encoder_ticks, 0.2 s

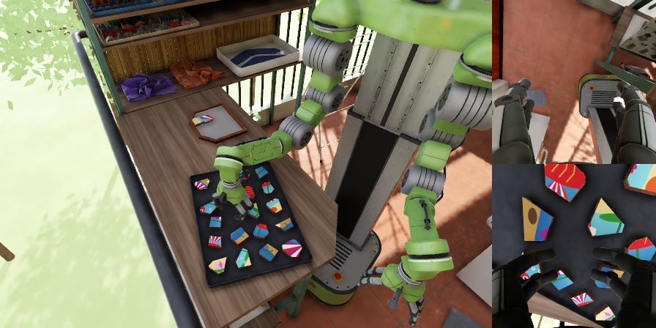R joints 5 -15 60 64 125 141 22, 482 -235 41, 0 -1 -100, -14 99 -1, 49, tips 18 -32 131, 18 33 131, -18 32 132, -18 -33 132. L joints 16 -32 64 79 57 -144 131, 396 291 39, 0 0 -100, 0 -100 0, 126, tips 18 74 147, 18 -74 147, -18 -74 147, -18 74 147. Torso joints 675. Base. Camera 875 202 872, -51 -48 -72, -68 73 -1
2105,1882,2732,2775,3469,3651,2303,49,18,-32,131,18,33,131,-18,32,132,-18,-33,132,2235,1682,2780,2945,2696,408,3534,126,18,74,147,18,-74,147,-18,-74,147,-18,74,147,675,0,0,2048

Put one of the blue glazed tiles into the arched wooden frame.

2034,1962,2676,2739,3494,3623,2508,50,18,-33,132,18,33,131,-18,32,132,-18,-33,132,2235,1681,2779,2944,2693,413,3530,126,18,74,147,18,-74,147,-18,-74,147,-18,74,147,676,0,0,2048
